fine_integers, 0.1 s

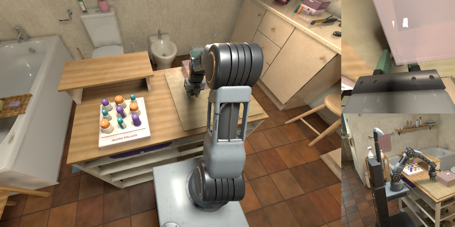R 511 -78 36, 0 0 -100, 3 -100 0, 36. Base. Camera 11 152 620, 56 -12 -82, -20 -98 0
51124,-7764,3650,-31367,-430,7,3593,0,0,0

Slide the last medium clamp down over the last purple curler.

50791,-6926,4892,-31365,-427,12,2596,8,1,4
